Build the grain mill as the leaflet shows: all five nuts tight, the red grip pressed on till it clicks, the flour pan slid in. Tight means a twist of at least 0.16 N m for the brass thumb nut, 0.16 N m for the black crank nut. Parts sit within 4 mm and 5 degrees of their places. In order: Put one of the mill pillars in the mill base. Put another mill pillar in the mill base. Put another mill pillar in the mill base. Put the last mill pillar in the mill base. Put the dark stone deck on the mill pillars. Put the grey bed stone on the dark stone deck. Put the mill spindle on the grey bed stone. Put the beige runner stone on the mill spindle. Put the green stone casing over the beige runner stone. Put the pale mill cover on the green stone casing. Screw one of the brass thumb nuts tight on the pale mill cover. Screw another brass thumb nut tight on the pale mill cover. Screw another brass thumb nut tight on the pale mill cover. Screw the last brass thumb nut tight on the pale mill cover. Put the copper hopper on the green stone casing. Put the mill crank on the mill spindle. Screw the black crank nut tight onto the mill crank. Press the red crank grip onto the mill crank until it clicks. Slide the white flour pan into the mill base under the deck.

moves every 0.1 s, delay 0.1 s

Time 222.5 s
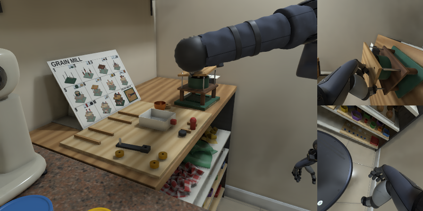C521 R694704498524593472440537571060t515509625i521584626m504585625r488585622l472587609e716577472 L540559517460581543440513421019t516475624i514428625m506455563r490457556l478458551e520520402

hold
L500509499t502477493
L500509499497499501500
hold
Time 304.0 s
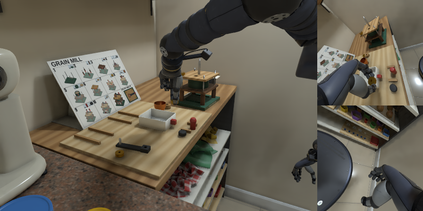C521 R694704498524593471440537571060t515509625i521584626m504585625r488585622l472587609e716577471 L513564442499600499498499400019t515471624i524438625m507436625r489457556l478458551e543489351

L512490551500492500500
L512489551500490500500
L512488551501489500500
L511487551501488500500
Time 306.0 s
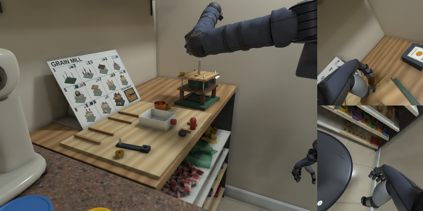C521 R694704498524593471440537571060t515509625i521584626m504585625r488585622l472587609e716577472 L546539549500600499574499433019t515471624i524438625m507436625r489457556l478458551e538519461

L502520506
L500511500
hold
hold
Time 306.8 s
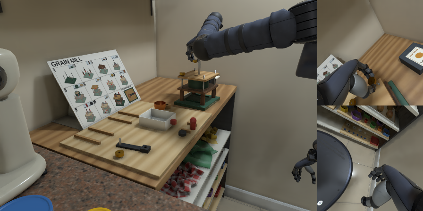C521 R694704498524593471440537571060t515509625i521584626m504585625r488585622l472587609e716577472 L548548553500600499577499436019t515471624i524438625m507436625r489457556l478458551e542523464

L499514499
L499511499
L500510500
L500508500500503500500
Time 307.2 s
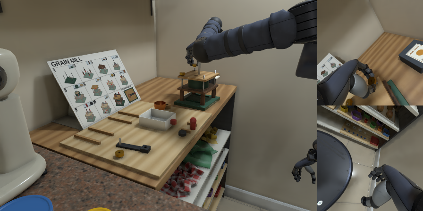C521 R694704498524593471440537571060t515509625i521584626m504585625r488585622l472587609e716577472 L547554553499600499577500436019t515471624i524438625m507436625r489457556l478458551e541525462

L500504500500522500500
L500501500500535500500
L499499499501507500500
L499499499501473500500
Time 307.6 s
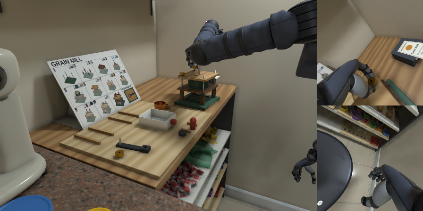C521 R694704498524593471440537571060t515509625i521584626m504585625r488585622l472587609e716577472 L547556553499600499556500417019t515471624i524438625m507436625r489457556l478458551e538527458

L501499501500473500500e512497516
L501499501500489501500
hold
hold
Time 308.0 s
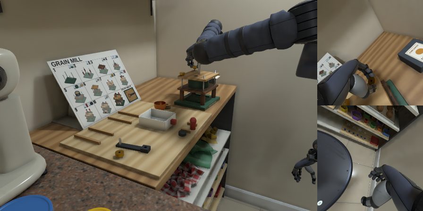C521 R694704498524593471440537571060t515509625i521584626m504585625r488585622l472587609e716577471 L548556553499600499577500436019t515471624i524438625m507436625r489457556l478458551e541526462

hold
hold
L500502500t501483495i499507498m499510496
L499504499500500499500t501484496i499506498m499509496
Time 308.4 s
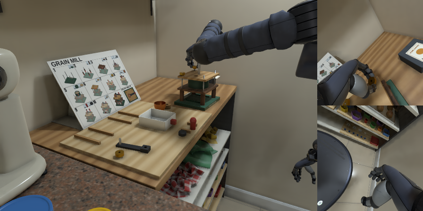C521 R694704498524593471440537571060t515509625i521584626m504585625r488585622l472587609e716577471 L547556553499600500577501436019t516471624i524438625m507436625r489457556l478458551e542526462

L498504498t501485496
L499503499500503499500t501486496i499505498m499508496
L499502499500520499500t500487497m500507497
L499501499500539500500t499488497i499505499
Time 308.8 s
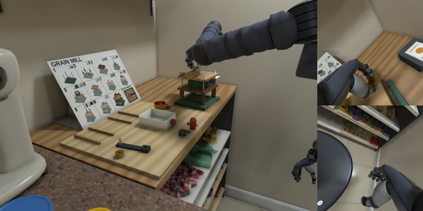C521 R694704498524593471440537571060t515509625i521584626m504585625r488585622l472587609e716577471 L547558553500600500576500435019t517471624i524438625m506437625r489457556l478458551e541527461

L498501498500548500500t499486496
L498501499500550500500t498486496i499506499
L499501499500549499500t497487496i499507498
L499501499500548499500t496488497
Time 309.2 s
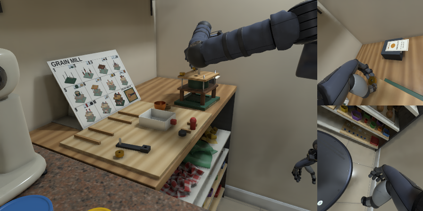C521 R694704498524593471440537571060t515509625i521584626m504585625r488585622l472587609e716577471 L547558553500600499521499402019t518471624i524437626m506436625r489457556l478458551e535527453

L498501499501548499500t497489497i499506498
L498501499501548500500t497490497
L498501500501547500500
L498501500500546500500
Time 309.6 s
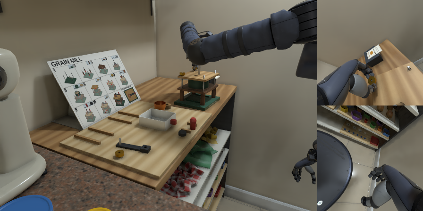C521 R694704498524593471440537571060t515509625i521584626m504585625r488585622l472587609e716577471 L547558553500600499460499408019t517471624i524437625m506436625r489457556l478458551e536525456

L499501500500534499500t499495499i500503499m500503499
L499501500500516499500t500501500i500499500m500499500
Lt500501500i500498500m500498500
Lt500503500i500497500m500497500
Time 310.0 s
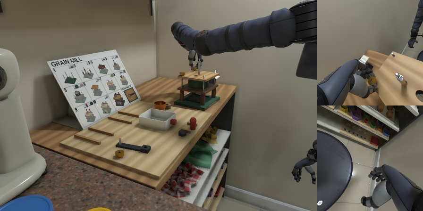C521 R694704498524593471440537571060t515509625i521584626m504585625r488585622l472587609e716577471 L547558553501600500417500444021t517472624i524437625m506436625r489457556l478458551e543519467

hold
Lt500501500
L499500500500488501500
L499500500500470501500e479514471
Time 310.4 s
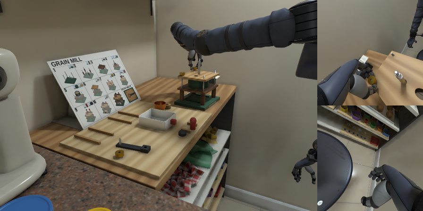C521 R694704498524593471440537571060t515509625i521584626m504585625r488585622l472587609e716577471 L547558553501600500417500444026t517474624i524433625m506433625r489457556l478458551e544519467

L499500498500458500500
L500500498500454499500e484518470
L501500499500452499500i499501500e494522480
L501499501500452500500
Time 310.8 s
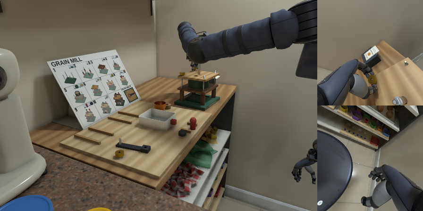C521 R694704498524593472440537571060t515509625i521584626m504585625r488585622l472587609e716577472 L547558552500600499458499409026t517474624i525432626m506433625r489457556l478458551e536525455

L501499501500452500500
L500500500500450500500
L500501500500447501500t498500500i500502500r500501502l500501502
L500500501500445501500t498496500i500504500m500505500r501503510l501503509
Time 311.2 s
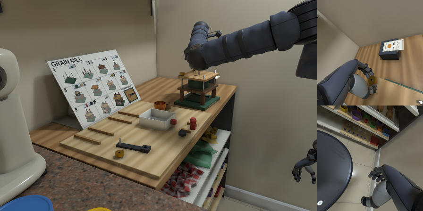C521 R694704498524593471440537571060t515509625i521584626m504585625r488585622l472587609e716577471 L547558552501600499530499404026t517474624i524433626m506432625r489457556l478458551e536530453

L501500501500444500500t498499500
L501500501499473500500t501492498i499504499m500503499r500501506l501501505
L501500500499518501500t503483495i499507497m499504497r500499499l500499499
L499500499499546500500t504478493i499509496m499507496r500500497l501500497
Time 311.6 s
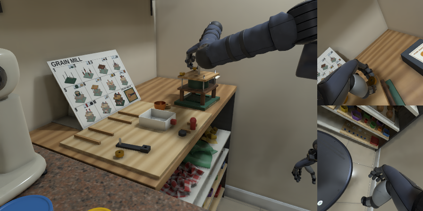C521 R694704498524593471440537571060t515509625i521584626m504585625r488585622l472587609e716577471 L547558553501600500582500443022t514473624i524436626m506436625r490460565l479461559e544531463

L498500498500554500500t503481494i499508497m500506497r500500497l501500497
L498500499500555500500t501481494i498510497m500507497r500500497l501499498
L499500501500554500500t498482494r500500497l500500498e484484487
L500500501500552499500l500500498e487473497
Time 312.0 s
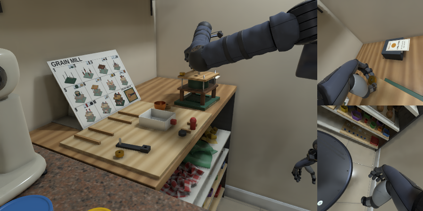C521 R694704498524593472440537571060t515509625i521584626m504585625r488585622l472587609e716577471 L547558552500600499522499402019t519469623i524435625m506436624r490460562l479460556e537531453

L499499500500549499500r500500497l500500498
L498499500501547499500
L499499500501546499500r500499498l500499498
L499499500500546499500t499484495m500507498
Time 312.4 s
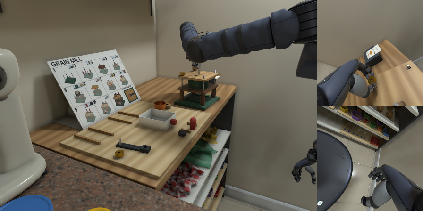C521 R694704498524593471440537571060t515509625i521584626m504585625r488585622l472587609e716577471 L547558553499600499450499413019t517469624i524435625m505436624r490460558l479460553e535523456

L499499500500533499500t499493498i499505499m500503499l500500499
L500499500500514499500t500501500i500499500m500500499r500501501l500501501
Lt500502500i500498500m500498500
L499500499500501500500
